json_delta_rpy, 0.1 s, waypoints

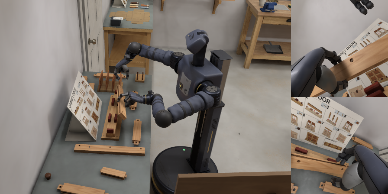R 469 -210 286, -11 19 -98, 83 -53 -20, 42, tips 15 18 124, 24 75 125, 6 75 125, -10 40 66, -22 39 59. L 517 -58 194, 79 -15 -59, -55 23 -80, 42, tips 14 -18 124, 24 -75 125, 7 -75 125, -10 -43 56, -22 -42 51. Base. Camera 929 1376 1268, -30 -77 -56, -94 34 5

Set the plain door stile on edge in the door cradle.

{"right": {"position": {"x": 1.2, "y": -1.4, "z": -7.6}, "rotation": {"roll": -0.5, "pitch": 2.5, "yaw": 2.8}, "thumb": {"thumb_x": 0.2, "thumb_y": 0.3, "thumb_z": 0.1}, "index": {"index_x": 0.0, "index_y": -0.6, "index_z": 0.2}, "ring": {"ring_x": -0.1, "ring_y": -0.7, "ring_z": 1.3}, "little": {"little_x": 0.2, "little_y": 0.0, "little_z": -0.1}}, "left": {"position": {"x": -10.4, "y": -26.9, "z": 0.9}, "rotation": {"roll": -2.0, "pitch": -2.6, "yaw": -2.1}, "grip": 0.29, "thumb": {"thumb_x": 6.2, "thumb_y": -44.1, "thumb_z": -17.1}, "index": {"index_x": -2.9, "index_y": 22.9, "index_z": -7.1}, "middle": {"middle_x": -1.6, "middle_y": 22.4, "middle_z": -8.1}, "ring": {"ring_x": -0.1, "ring_y": -0.2, "ring_z": -0.2}, "little": {"little_x": 0.7, "little_y": 0.9, "little_z": 0.0}}}
